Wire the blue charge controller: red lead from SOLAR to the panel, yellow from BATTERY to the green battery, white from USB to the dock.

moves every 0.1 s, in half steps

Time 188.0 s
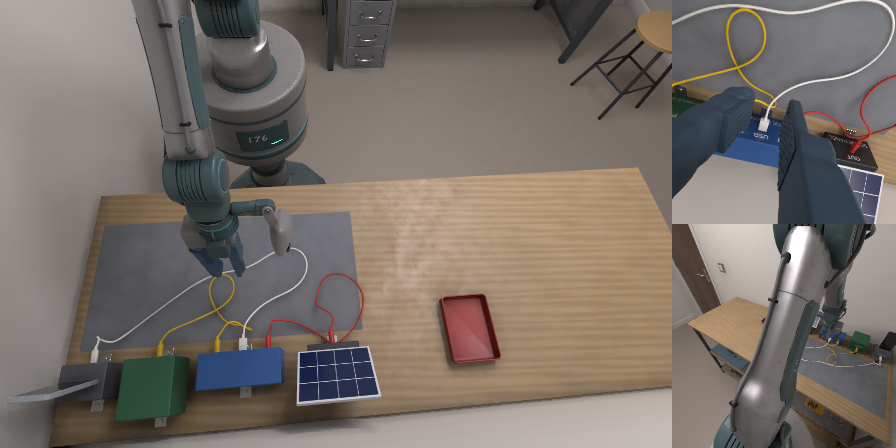C566 R457673304504596471600498509027e449545387

R496478560486500502500
R497486537492500501500
R499492517
R500496506
hold
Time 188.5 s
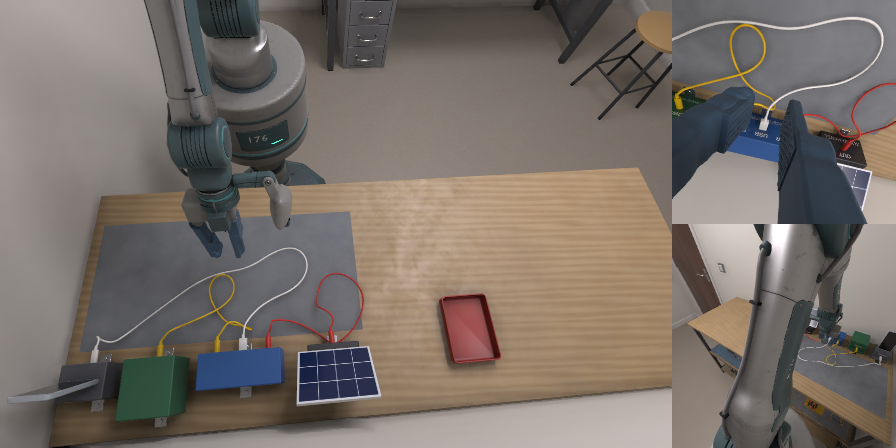C566 R456671310504594466600499509027e448540396

hold
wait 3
R500498500
hold
hold
hold
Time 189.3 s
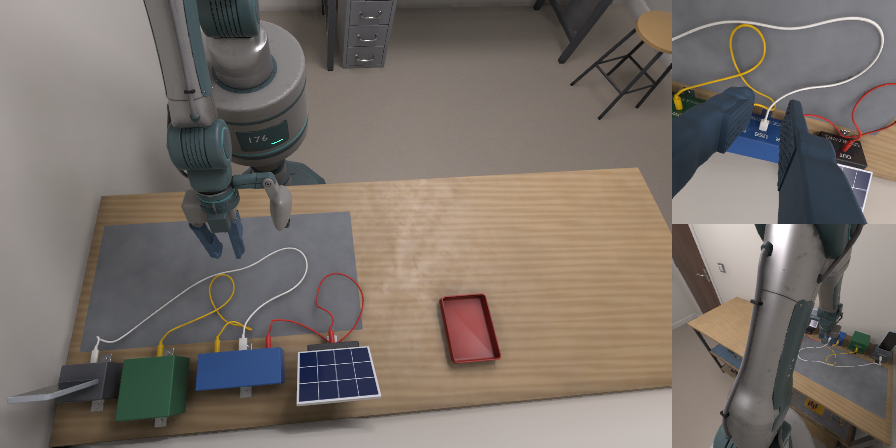C566 R456671310504594467600499509027e448540396

hold
hold
hold
hold
hold
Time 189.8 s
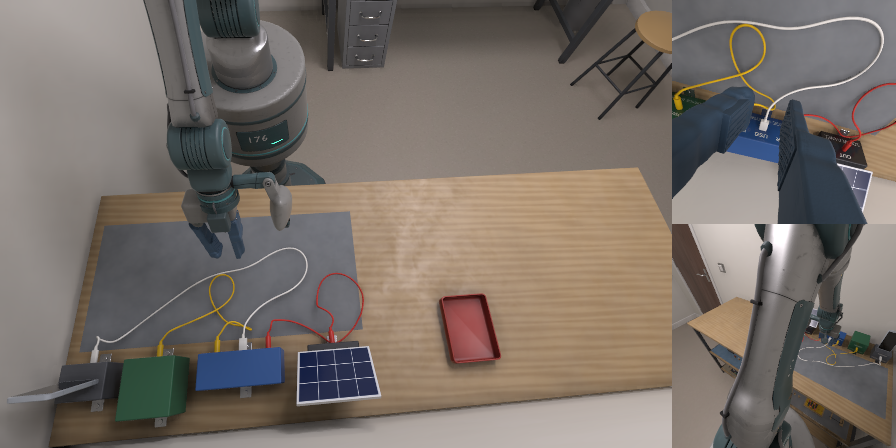C566 R456671310504594466600499509027e448540396

done
